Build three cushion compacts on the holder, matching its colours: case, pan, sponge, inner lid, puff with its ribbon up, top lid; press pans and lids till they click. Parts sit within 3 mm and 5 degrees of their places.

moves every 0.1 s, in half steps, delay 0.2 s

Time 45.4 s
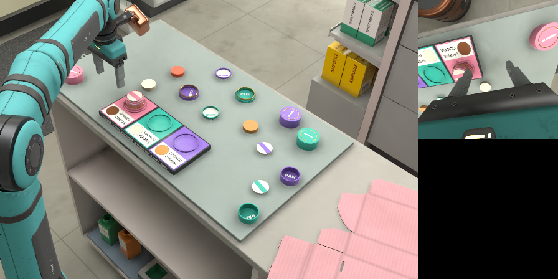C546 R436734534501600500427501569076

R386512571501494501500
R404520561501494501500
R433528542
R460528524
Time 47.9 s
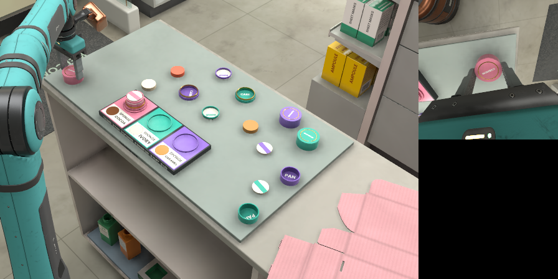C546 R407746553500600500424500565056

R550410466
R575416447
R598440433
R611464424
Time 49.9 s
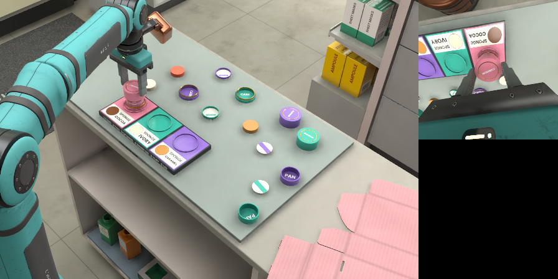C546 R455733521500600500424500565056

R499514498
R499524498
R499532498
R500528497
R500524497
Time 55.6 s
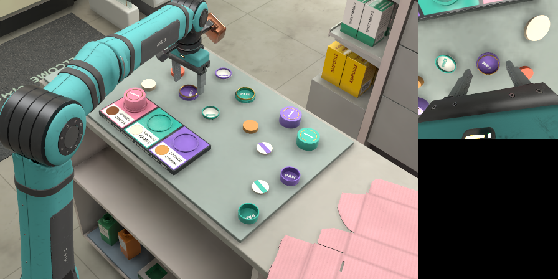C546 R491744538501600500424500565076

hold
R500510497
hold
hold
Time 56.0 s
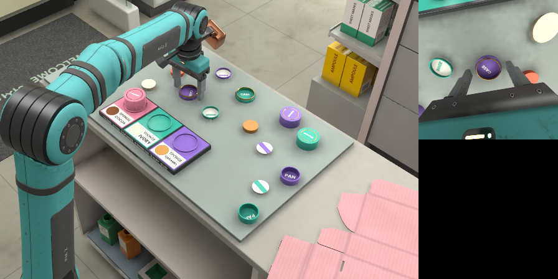C546 R491749538501600500424500565076

R499498498500500500476
hold
hold
hold
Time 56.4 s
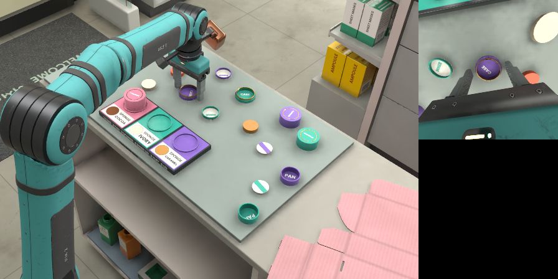C546 R491750538501600500424500565062

R500494497
R500478494500500500495
R501460489
R499446459
R498442426
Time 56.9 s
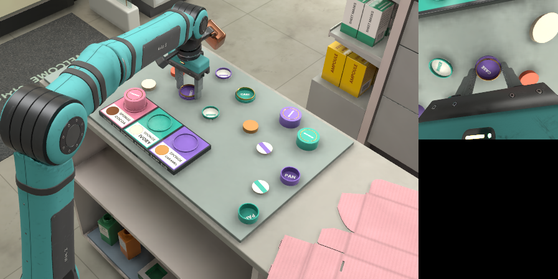C546 R491749538501600500424501565056

R497452390
R497464369
R498480358
R497490354
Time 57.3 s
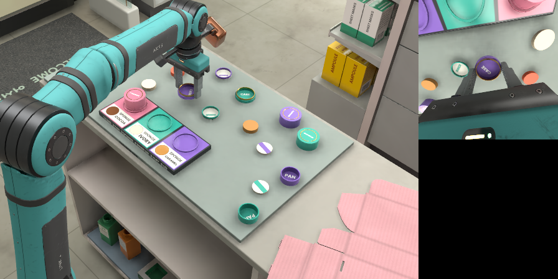C546 R491741527501600500424500565056

R498496352
R497500356
R498502371
R497506390
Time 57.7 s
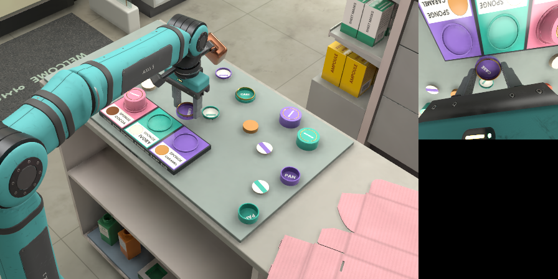C546 R491739504500600500424500565056

R498510420
R497516447
R500518472
R498518486
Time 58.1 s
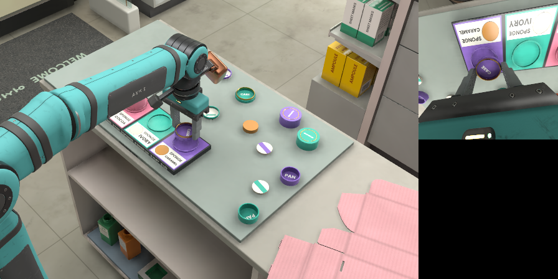C546 R491740488500600500424500565056

hold
R497504497
hold
R499500498
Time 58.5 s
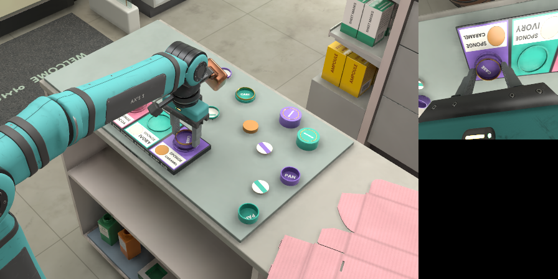C546 R491743486500600500424501565056

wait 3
R499500498
R499502498
R499506498
R500510500
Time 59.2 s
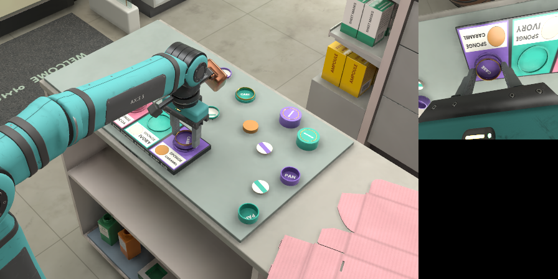C546 R491744486501600500424501565056

R500510500
hold
R499502498
hold
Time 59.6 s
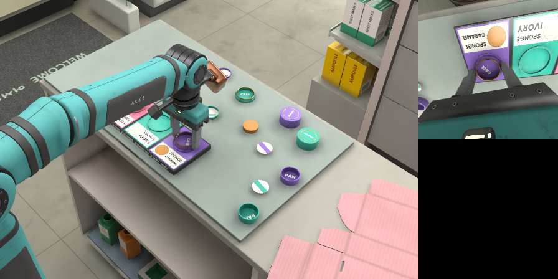C546 R491745486500600500424501565056

hold
hold
R499498498500500500511
hold
hold
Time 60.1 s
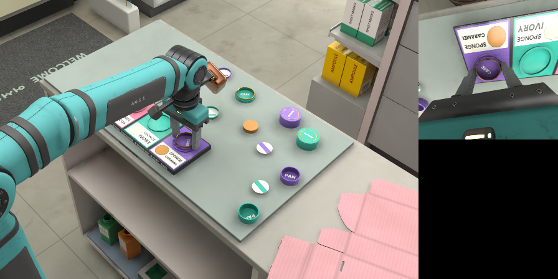C546 R491746486500600500424501565056

hold
R499494498
R499476498
R507458496
R538446483
R575448468
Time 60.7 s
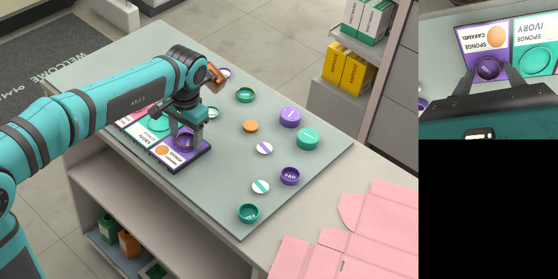C546 R491745486500600500424501565067

R612462455
R632476446
R643488442
R646494440
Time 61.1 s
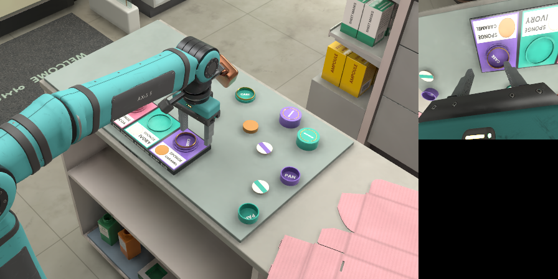C546 R499738482500600500424500565067

R645498440
R647500441
R645502440
R644504441
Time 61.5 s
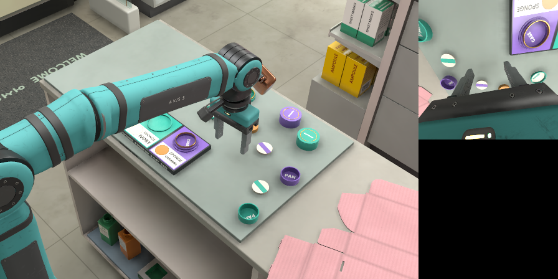C546 R522736474500600500424500565067

R629512445
R610522454
R578528468
R547532481
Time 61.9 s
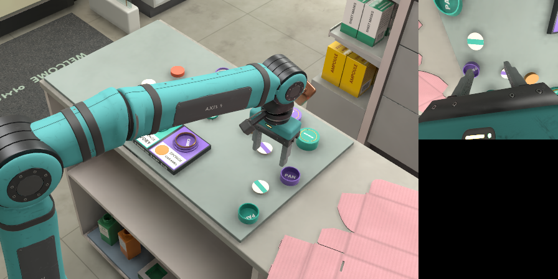C546 R544737465500600500424500565067

R521522490
hold
hold
hold
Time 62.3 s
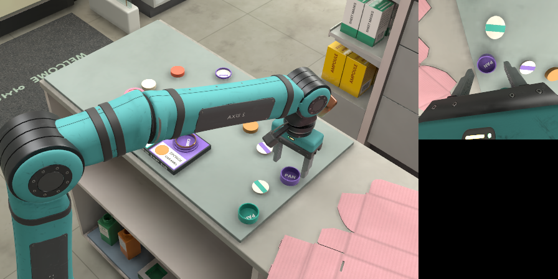C546 R554741461500600500424500565067

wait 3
R497498503
R495498504
hold
hold
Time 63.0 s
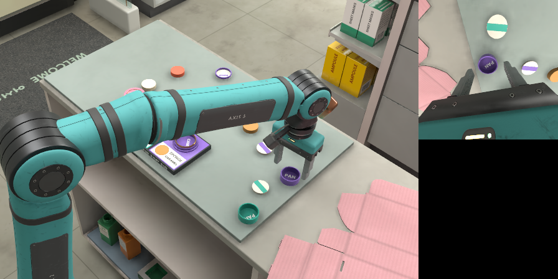C546 R554742461500600500424500565067

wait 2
R499508498
R500520497
R500528497
R499528498
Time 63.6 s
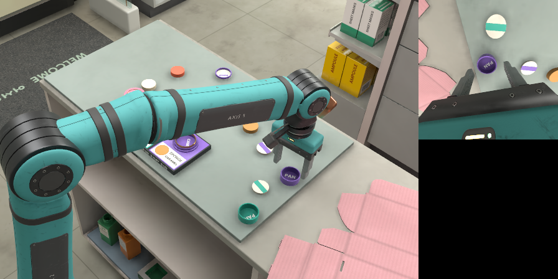C546 R554742461500600500424500565067

R499520498
hold
hold
R497498500
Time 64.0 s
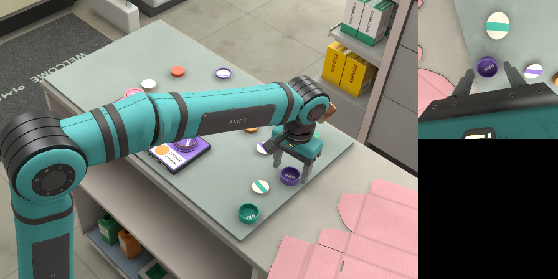C546 R554747461500600500424500565067

R497496500500500500475
hold
hold
R497498500
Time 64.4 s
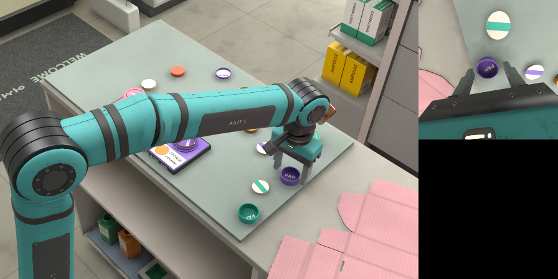C546 R554748461500600500424500565065

R497494500
R496476501500500500494
R490456503
R462434514
R428428527
